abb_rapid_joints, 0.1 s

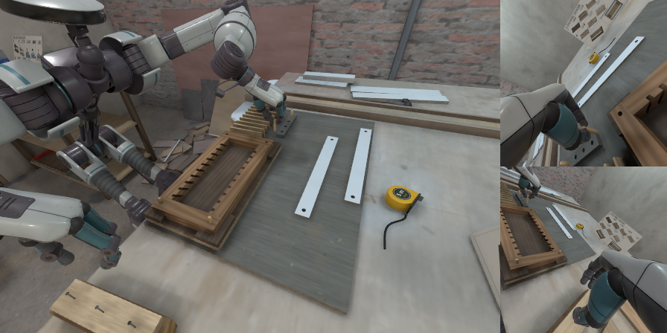R joints 129 85 -74 113 99 -69 -2, 655 -438 184, 0 0 -100, 86 51 0, 53, tips 21 21 153, 30 94 155, 6 95 155. L joints 149 48 -108 121 57 -87 70, 741 200 114, 5 35 -94, -100 -2 -6, 0, tips 21 -45 153, 25 -70 155, 9 -56 78. Torso joints 257. Base. Camera 1013 -480 525, -38 66 -65, 89 44 -8
T_ROB_R: MoveAbsJ [129.0,85.1,-73.9,112.6,98.6,-69.3,-2.5], vmax, fine, tool0;
T_ROB_R: g_MoveTo 52.8;
T_ROB_R: Set_thumb [21.2,21.3,153.0];
T_ROB_R: Set_index [30.1,94.3,155.0];
T_ROB_R: Set_middle [5.5,94.7,154.6];
T_ROB_L: MoveAbsJ [148.6,47.5,-107.6,120.9,56.8,-87.0,69.7], vmax, fine, tool0;
T_ROB_L: g_MoveTo 0.0;
T_ROB_L: Set_thumb [21.3,-45.2,152.7];
T_ROB_L: Set_index [24.5,-69.9,154.5];
T_ROB_L: Set_middle [9.0,-55.5,78.5];
Set_torso [257.3];
Set_base [0.0,0.0,0.0];

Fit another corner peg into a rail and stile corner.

T_ROB_R: MoveAbsJ [129.1,85.2,-73.8,112.7,98.6,-69.4,-2.4], vmax, fine, tool0;
T_ROB_R: g_MoveTo 53.0;
T_ROB_R: Set_thumb [21.3,21.2,153.0];
T_ROB_R: Set_index [30.1,94.1,155.0];
T_ROB_L: MoveAbsJ [148.8,42.9,-106.5,120.1,58.8,-89.1,72.5], vmax, fine, tool0;
T_ROB_L: g_MoveTo 0.1;
T_ROB_L: Set_thumb [22.4,-56.6,148.7];
T_ROB_L: Set_index [26.4,-58.3,150.6];
T_ROB_L: Set_middle [9.0,-54.7,79.0];
Set_base [-0.1,0.0,0.0];
